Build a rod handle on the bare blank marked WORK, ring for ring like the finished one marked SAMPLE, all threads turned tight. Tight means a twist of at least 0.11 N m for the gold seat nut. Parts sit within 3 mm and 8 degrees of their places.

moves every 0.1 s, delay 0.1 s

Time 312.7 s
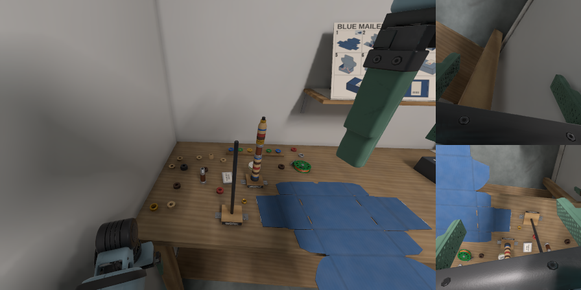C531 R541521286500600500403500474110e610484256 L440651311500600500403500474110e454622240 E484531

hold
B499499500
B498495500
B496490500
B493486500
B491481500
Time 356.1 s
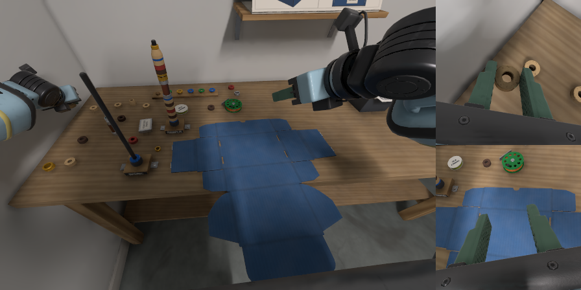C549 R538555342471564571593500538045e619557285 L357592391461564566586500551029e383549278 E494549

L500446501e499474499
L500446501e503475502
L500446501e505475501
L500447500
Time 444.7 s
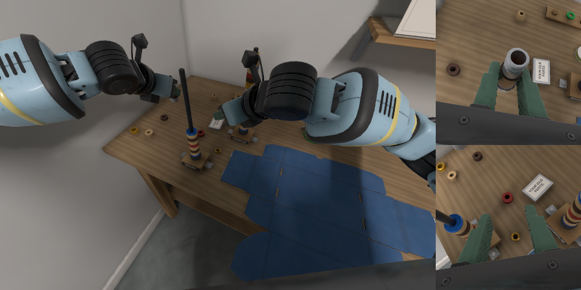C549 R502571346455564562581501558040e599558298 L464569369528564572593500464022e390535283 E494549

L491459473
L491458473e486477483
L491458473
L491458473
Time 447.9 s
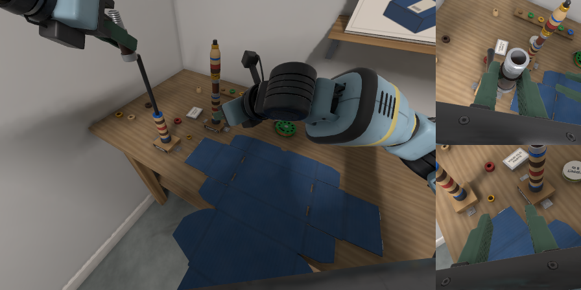C549 R502572346455564562581501558040e598558298 L455529343527564572594500465022e376516267 E494549

hold
hold
hold
hold
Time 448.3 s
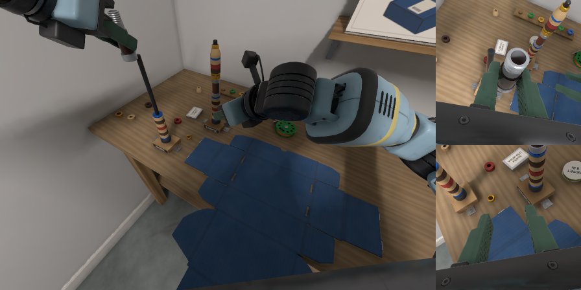C549 R502572346455564562581500558040e599558298 L455529343527564572594500465022e377516267 E494549

hold
hold
R518506509500502500500
R536513517500504500500 L501500499
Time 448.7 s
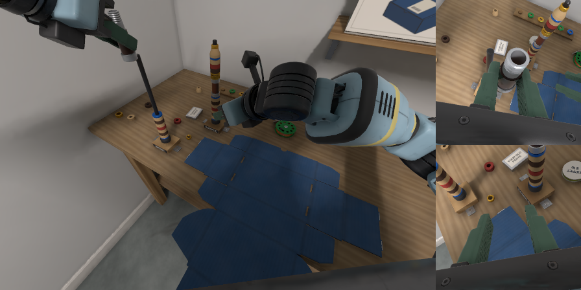C549 R502572347455564562581500558040e599558298 L455529343527564572594500465022e377516267 E494549

R545515521500505500500
R544515521500504500500
R542515520500504499500
R542515520500505500500
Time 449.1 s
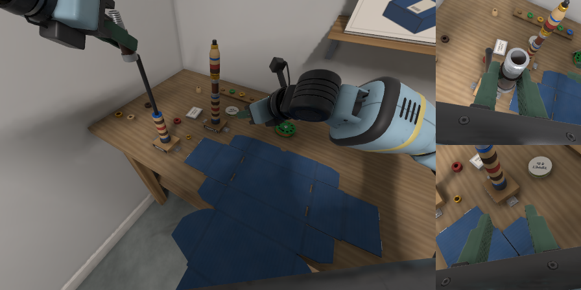C549 R521578356460564565585500552040e611560291 L455529343527564572594500465022e377516267 E494549

R543514521500505500500
R543515521500505500500
R543515520500504500500
R543515520500504500500
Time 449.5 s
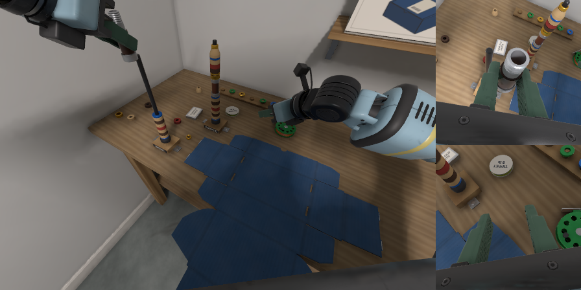C549 R540585365465564568589500546040e620560283 L455529343527564572594500465022e377516267 E494549

R543514521500505500500
R542515520500505500500
R542515520500505500500
R543515521500505500500
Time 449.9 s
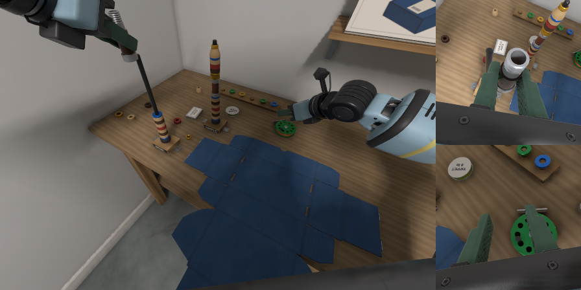C549 R559591373470564570592500539040e625560277 L455529343527564572594500465022e377516267 E494549

R543514521500505500500
R543514520500504499500
R542515520500504499500
R539514519500504500500
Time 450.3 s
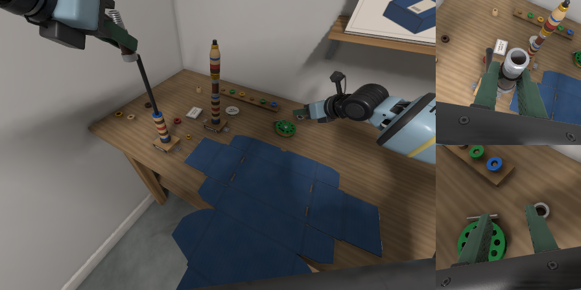C549 R578597382475564572594500533040e627561274 L455529343527564572594500465022e377516267 E494549

R524509512500503500500
R508502504
R500499500
hold
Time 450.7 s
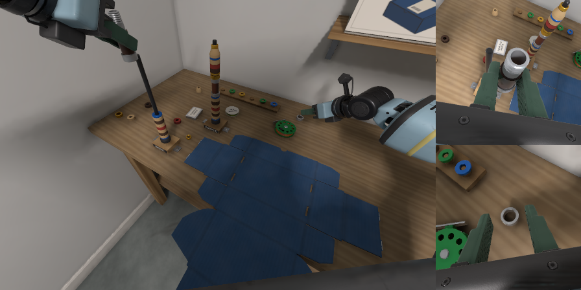C549 R586600387477565573595500530040e627562274 L455529343527564572594500465022e377516267 E494549

R500500500
hold
hold
R499501500
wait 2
